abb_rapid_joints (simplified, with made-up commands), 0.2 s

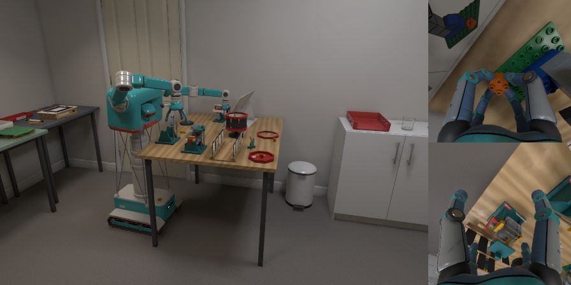R joints 124 68 -111 98 -59 79 134, 474 -278 225, 0 0 -100, 0 100 0, 126, tips 0 -73 123, 72 0 123, 0 72 123, -72 0 123. L joints 60 66 -50 42 -97 86 -110, 524 613 23, 0 0 -100, -11 -99 0, 25, tips 0 19 122, 20 0 122, 0 -20 122, -19 0 121. Torso joints 338. Base. Camera 1242 -1844 714, -30 89 -34, 95 32 0
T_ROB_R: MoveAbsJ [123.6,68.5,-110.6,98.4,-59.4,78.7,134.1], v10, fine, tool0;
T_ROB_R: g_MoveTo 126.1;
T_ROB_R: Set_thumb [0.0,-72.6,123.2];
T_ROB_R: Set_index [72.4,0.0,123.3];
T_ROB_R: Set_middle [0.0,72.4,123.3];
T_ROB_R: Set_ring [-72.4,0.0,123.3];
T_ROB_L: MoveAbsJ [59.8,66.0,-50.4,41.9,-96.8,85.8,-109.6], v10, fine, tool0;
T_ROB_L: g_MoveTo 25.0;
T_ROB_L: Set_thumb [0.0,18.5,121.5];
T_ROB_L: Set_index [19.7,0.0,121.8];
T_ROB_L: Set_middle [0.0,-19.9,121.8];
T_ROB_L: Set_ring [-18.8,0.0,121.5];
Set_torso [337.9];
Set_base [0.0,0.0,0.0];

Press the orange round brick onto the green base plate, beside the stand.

T_ROB_R: MoveAbsJ [123.5,68.0,-110.5,98.0,-59.2,78.8,134.1], v10, fine, tool0;
T_ROB_R: Set_thumb [0.0,-72.5,123.2];
T_ROB_R: Set_index [72.3,0.0,123.3];
T_ROB_R: Set_middle [0.0,72.3,123.3];
T_ROB_R: Set_ring [-72.3,0.0,123.3];
T_ROB_L: MoveAbsJ [59.5,64.1,-50.8,38.8,-97.1,84.6,-111.2], v80, fine, tool0;
T_ROB_L: g_MoveTo 10.5;
T_ROB_L: Set_thumb [0.0,-2.6,109.1];
T_ROB_L: Set_index [-12.2,-1.0,100.8];
T_ROB_L: Set_middle [1.0,12.0,100.1];
T_ROB_L: Set_ring [10.2,-1.0,102.5];
Set_base [0.1,0.0,0.0];
